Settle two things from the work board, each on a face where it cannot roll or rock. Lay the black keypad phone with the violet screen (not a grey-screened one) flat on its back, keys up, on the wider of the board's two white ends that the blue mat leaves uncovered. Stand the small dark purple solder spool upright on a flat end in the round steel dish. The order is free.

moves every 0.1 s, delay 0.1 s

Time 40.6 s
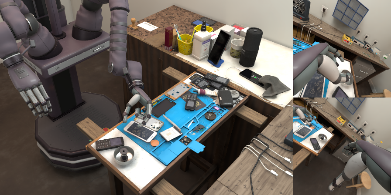C540 R402672444500600500572500430114t515476637i521609641m504609641r487610636l472611618e342578534 L484702449462542417409499541027t515489640i515428641m507465579r491468570l478468563e465618570

hold
hold
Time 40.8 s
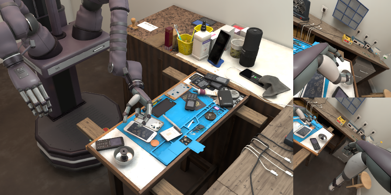C540 R402672444500600500572500430114t515476637i521609641m504609641r487610636l472611618e342578534 L484702449462542417409499541027t515489640i515428641m507465579r491468570l478468563e465618570

done
